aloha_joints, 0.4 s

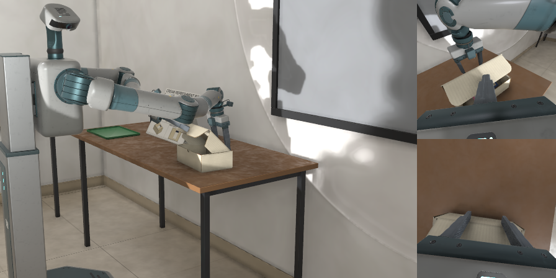R joints 74 9 -70 57 60 -88 43, 797 -65 72, 17 0 -98, 1 -100 0, 90. L joints 86 24 -105 128 15 -73 92, 614 -51 182, 75 -42 -50, -49 -87 0, 0. Torso joints 662. Base. Camera -472 -2203 652, 48 85 -21, 87 -49 0
[1.506, 0.416, -1.827, 2.234, 0.268, -1.278, 1.612, 0.00, 1.296, 0.159, -1.227, 0.995, 1.054, -1.535, 0.755, 0.71, 0.662, 0.000, 0.000, 0.000]

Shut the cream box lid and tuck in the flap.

[1.482, 0.417, -1.837, 2.204, 0.242, -1.253, 1.607, 0.00, 1.294, 0.160, -1.225, 0.997, 1.057, -1.537, 0.754, 0.71, 0.662, 0.000, 0.000, 0.000]
